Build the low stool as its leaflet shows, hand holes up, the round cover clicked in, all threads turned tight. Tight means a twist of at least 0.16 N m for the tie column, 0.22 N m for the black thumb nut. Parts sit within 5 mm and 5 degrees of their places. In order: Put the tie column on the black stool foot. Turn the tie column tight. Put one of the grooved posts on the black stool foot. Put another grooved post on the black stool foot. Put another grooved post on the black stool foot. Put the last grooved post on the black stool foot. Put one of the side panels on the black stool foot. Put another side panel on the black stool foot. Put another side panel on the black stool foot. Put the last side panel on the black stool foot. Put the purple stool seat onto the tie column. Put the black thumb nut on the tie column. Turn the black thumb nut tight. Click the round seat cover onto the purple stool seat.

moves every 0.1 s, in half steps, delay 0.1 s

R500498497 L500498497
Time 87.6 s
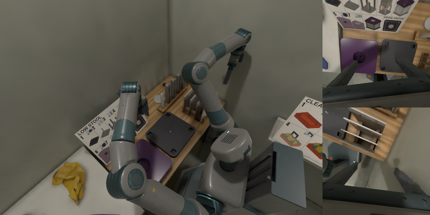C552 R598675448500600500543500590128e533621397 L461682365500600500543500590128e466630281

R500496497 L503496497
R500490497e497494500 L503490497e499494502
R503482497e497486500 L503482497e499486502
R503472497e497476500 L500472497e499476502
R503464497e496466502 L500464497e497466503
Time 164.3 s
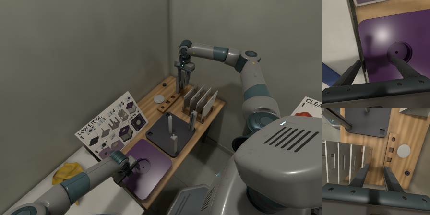C552 R526693463500600498422501563054e601629423 L443735310500600500564500577109e408620249

R476500641504502500503
R479508617
R486514588
R492514551
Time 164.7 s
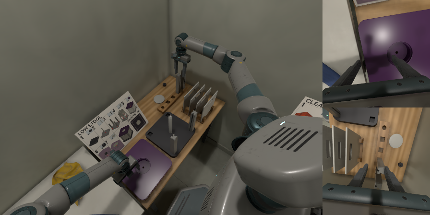C552 R522695484500600498423501564057e584629424 L443735310500600500564500577109e408620249

hold
R500502507
hold
hold
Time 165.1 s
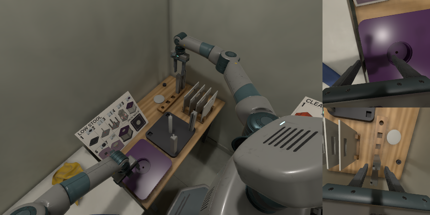C552 R522696487500600499423500564057e580630425 L443735310500600500564500577109e408620249

hold
R499512497
R499530497
R499550494
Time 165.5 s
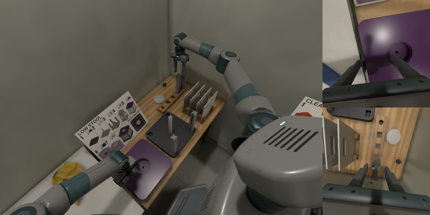C552 R521698487500600500423500564057e580631424 L443735310500600500564500577109e408620249

R499564494
R498562496
R500554496
R499534497
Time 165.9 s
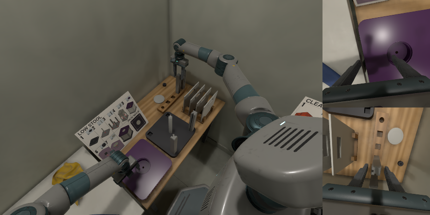C552 R521707487500600500423500564057e579634424 L443735310500600500564500577109e408620249

R500516496500500500460
R500502496502500501460
R500498496500500500460e488496500
R502496497500500500490
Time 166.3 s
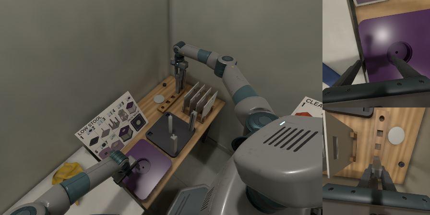C552 R521711487500600500423500564029e579636424 L443735310500600500564500577109e408620249

R501494498500500500490
R501474498500500500490
R500450496
R498420492
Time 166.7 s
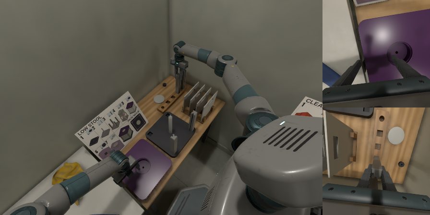C552 R521709487500600500423500564030e579635424 L443735310500600500564500577109e408620249

R493404481
R474418446
R453444409
R435472380
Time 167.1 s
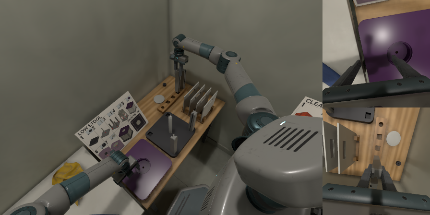C552 R519696483500600500423500564030e581630425 L443735310500600500564500577109e408620249

R427486368
R424494361
R423496358
R423498358e471502501
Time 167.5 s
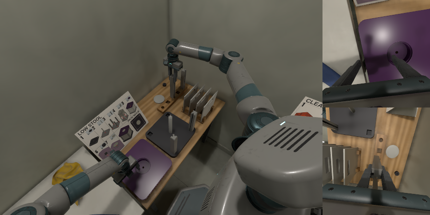C552 R506694460500600501423500564030e584630424 L443735310500600500564500577109e408620249

R423498358
R423498358
R425496359
R424498357
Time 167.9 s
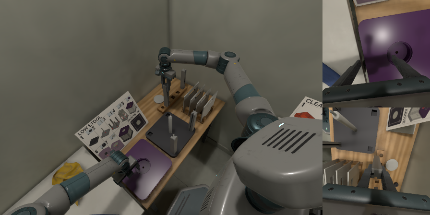C552 R493694437500600500423500564030e578630424 L443735310500600500564500577109e408620249

R425498359
R425498359
R425498359500498500500
R425496359
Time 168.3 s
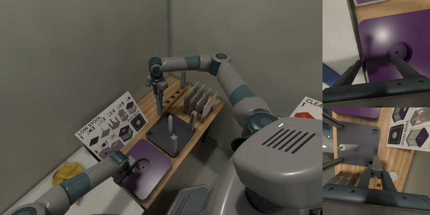C552 R481694415500600500423500564030e566632423 L443735310500600500564500577109e408620249

R424498361
R426500365e398510475
R432508374e399510470
R450526406e426516475
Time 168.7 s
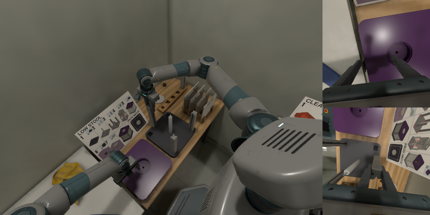C552 R470694396500600500422500563030e554634421 L443735310500600500564500577109e408620249

R470540439
R487536471
hold
hold
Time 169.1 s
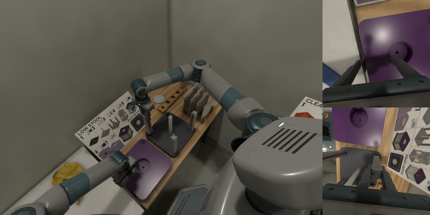C552 R465700386500600500422500563030e544637418 L443735310500600500564500577109e408620249

hold
hold
R502504497
R502512497
R502522497
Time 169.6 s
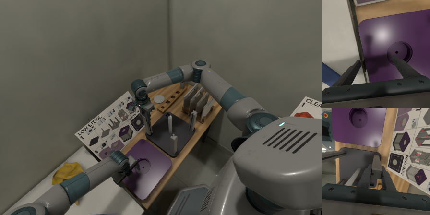C552 R465701386500600500422500563030e544637418 L443735310500600500564500577109e408620249

R501530498
R501536498
R501538498
R501526498
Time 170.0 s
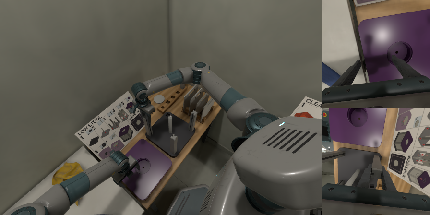C552 R465707386500600500422500563030e544640417 L443735310500600500564500577109e408620249

hold
hold
hold
R501504498500500500518
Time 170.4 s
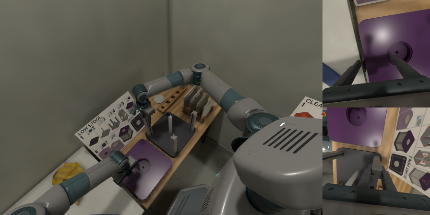C552 R465708386500600500422500563030e544641417 L443735310500600500564500577109e408620249

hold
R501502498
hold
R502484497
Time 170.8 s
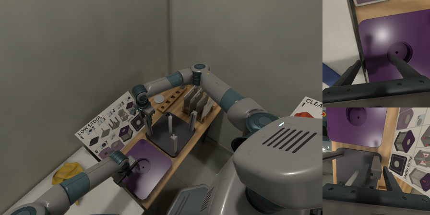C552 R465709386500600500422500563048e544641417 L443735310500600500564500577109e408620249

R502464497
R504436505500498500500
R511410516500494500500
R528410543500484500500
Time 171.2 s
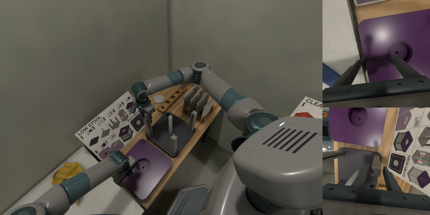C552 R465701387500600500422500562048e545638418 L443735310500600500564500577109e408620249

R549438577500470500500
R567468608500458500503
R577488623500450500500
R580494629500448500500e598486521
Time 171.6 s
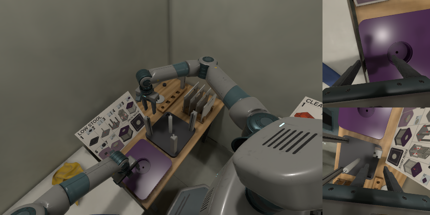C552 R474694402500600500411500545051e557633422 L443735310500600500564500577109e408620249

R580498629500448500500e591484516
R580498629500448500500
R580498629500448500500
R580496629500448500500
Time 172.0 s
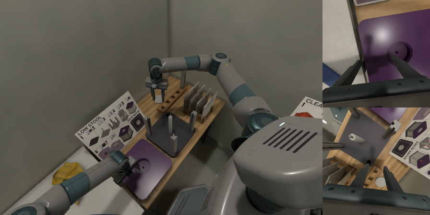C552 R487694423500600499402500518051e572631424 L443735310500600500564500577109e408620249

R580498629502448501500
R580498629502448501503
R580498629502448501500
R580496629503448499500
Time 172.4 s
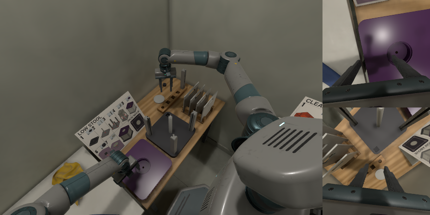C552 R498694442500600499400500492054e581630425 L443735310500600500564500577109e408620249

R581496628503448499500
R581496628503448499500
R581496628502448501500e504492500
R580498629502448501500e493490500
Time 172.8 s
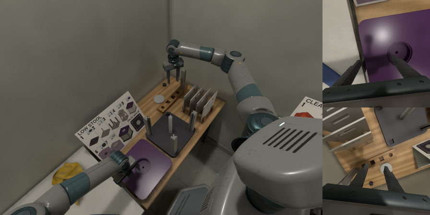C552 R511694464500600499407500464054e587629424 L443735310500600500564500577109e408620249

R578498628502448501500
R576498625503448499503
R572496620503450499500
R565498608503456499500
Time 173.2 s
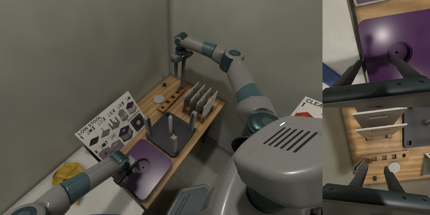C552 R525694488500600499423499436057e583628425 L443735310500600500564500577109e408620249

R554508588503464499500
R539514562503474499500
R524510534504484498500
R510504514
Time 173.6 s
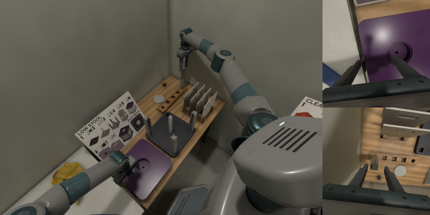C552 R532696500500600498435498424057e571627424 L443735310500600500564500577109e408620249

hold
hold
hold
R499496494502500501500
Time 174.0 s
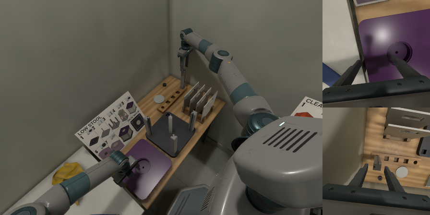C552 R533696501500600500436500423057e570627424 L443735310500600500564500577109e408620249

hold
R501502494
R501516494
R501534494
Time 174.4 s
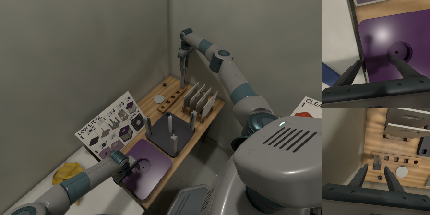C552 R533696501500600500436500423057e571628424 L443735310500600500564500577109e408620249

R500554493
R501564491
R500562493
R503548492
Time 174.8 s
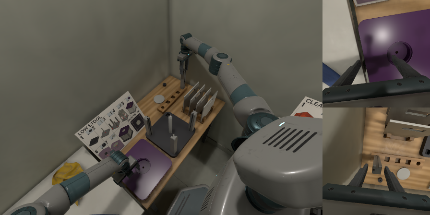C552 R532705501500600500436500423057e571631424 L443735310500600500564500577109e408620249

R501528494
R501510494500500500460
R500500496500500500460
R500496496500500500460
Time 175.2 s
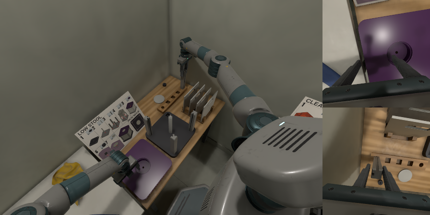C552 R532711501500600500436500423030e570635424 L443735310500600500564500577109e408620249

R501496494500500500490
R501488494500500500490
R501466494502500501490
R500438493502502501500
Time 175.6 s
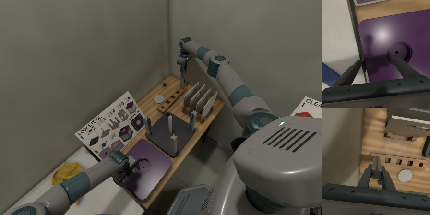C552 R532709501500600500436500423030e570634424 L443735310500600500564500577109e408620249

R498410485500506500500
R488406469500514500500
R476428443500530500500
R465458420500544500500
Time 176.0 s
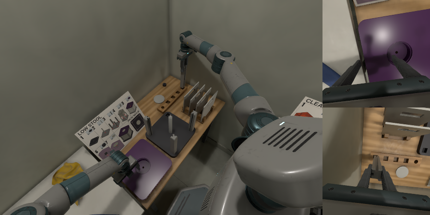C552 R531696497500600500431500428030e577628425 L443735310500600500564500577109e408620249

R457480398500558500500
R450490380499570502500
R442494365497580501500
R437496355497586501500
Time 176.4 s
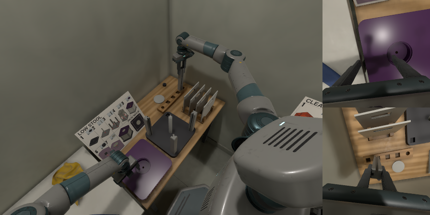C552 R524694483500600501413501452030e587628424 L443735310500600500564500577109e408620249

R433498350497588501500e515502498
R431498349497590501500
R431498349497590501500
R432498347497590501500
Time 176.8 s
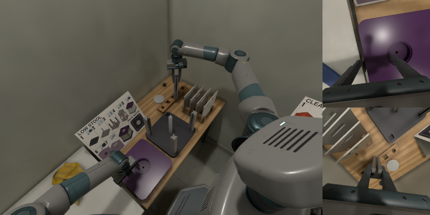C552 R513694460500600501400500499030e592629424 L443735310500600500564500577109e408620249

R431500349499590502500
R433502353499588502500
R442512370498578499500
R458532404498556499500
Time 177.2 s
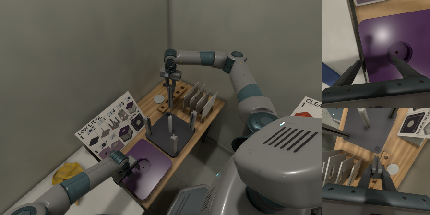C552 R503694436500600501412499547030e589630424 L443735310500600500564500577109e408620249

R475542442498532499500
R489534472
R496516488499506502500
hold
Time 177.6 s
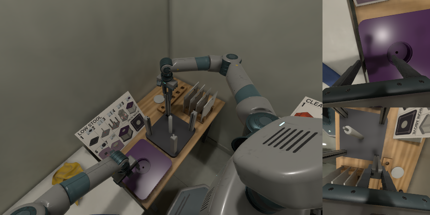C552 R499700427500600500422500563030e584633424 L443735310500600500564500577109e408620249

R500498496
hold
hold
R500502496
R500510496
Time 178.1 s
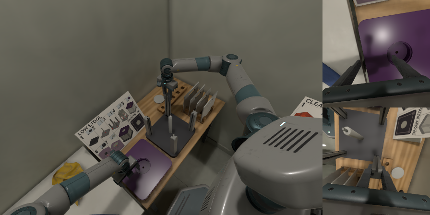C552 R498701426500600500423500563030e584634424 L443735310500600500564500577109e408620249

R500520496e488504500
R500530496
R499534497
R499536497
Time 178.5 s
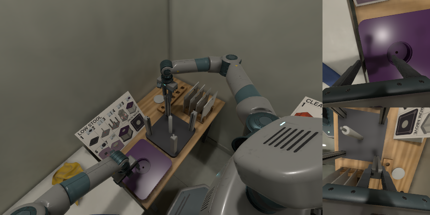C552 R498704426500600500423500563030e584634424 L443735310500600500564500577109e408620249

R501528498
hold
hold
hold
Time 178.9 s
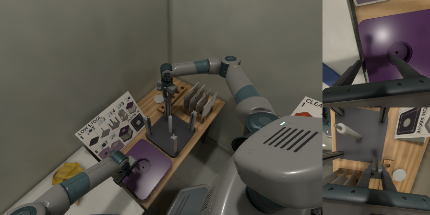C552 R498709426500600500423500563030e584636424 L443735310500600500564500577109e408620249

hold
R501504498500500500518
hold
hold
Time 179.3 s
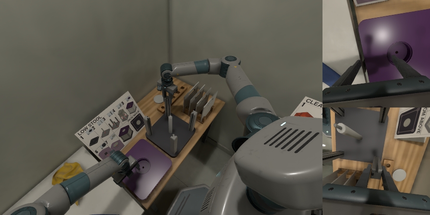C552 R498709426500600500423500563048e584636424 L443735310500600500564500577109e408620249

R500496496
R500486496
R500466496
R504442500
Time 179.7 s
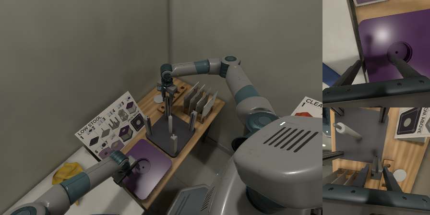C552 R498709426500600500423500563048e584636424 L443735310500600500564500577109e408620249

R516414508
R537408520500500500496
R572430540
R604462560501500498496
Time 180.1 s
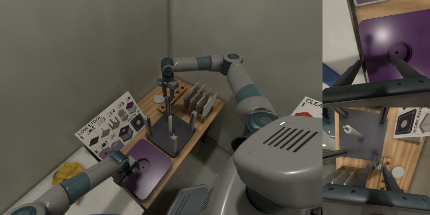C552 R501696428499600500423500563044e589631424 L443735310500600500564500577109e408620249

R623484571
R631494577500500500496
R631496577
R630502576500500500497
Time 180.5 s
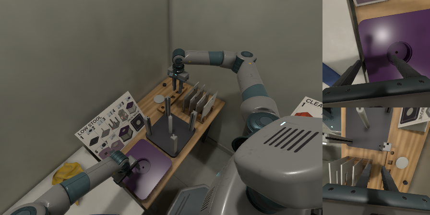C552 R521694440500600500423500563036e607629421 L443735310500600500564500577109e408620249

R623514571
R608532562
R577550543
R545554526
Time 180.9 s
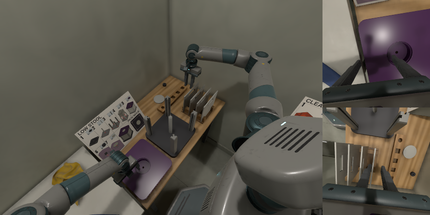C552 R540697452499600500423500563033e619628417 L443735310500600500564500577109e408620249

R520540510
hold
hold
R502498497
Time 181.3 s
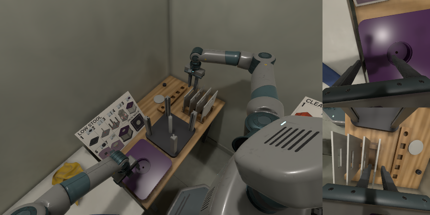C552 R544703454500600500423500563033e621629417 L443735310500600500564500577109e408620249

hold
hold
hold
R499518497
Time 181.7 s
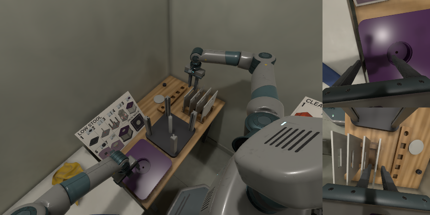C552 R544704454500600500423500563033e621629417 L443735310500600500564500577109e408620249

R499540494
R499560494e484510507
R499562494
R498544496
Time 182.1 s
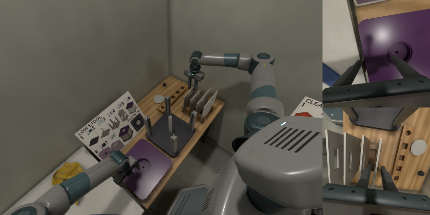C552 R543712454500600500422500563033e620630417 L443735310500600500564500577109e408620249

hold
R502506497
hold
hold
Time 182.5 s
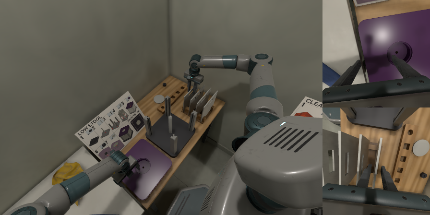C552 R543715454500600500423500563033e619630417 L443735310500600500564500577109e408620249

R501498498500500500467
hold
hold
hold
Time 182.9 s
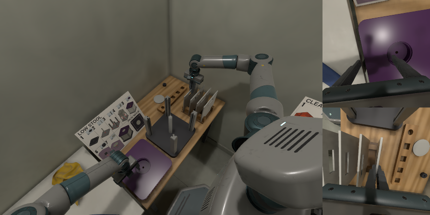C552 R543715454500600500423500563005e619630417 L443735310500600500564500577109e408620249

R499492497
R499474497
R499450497
R499414497
R500384496
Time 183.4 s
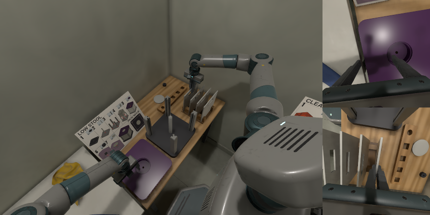C552 R543712454500600500423500563005e620630417 L443735310500600500564500577109e408620249

R500362496
R500350496
R499346497
R498346496
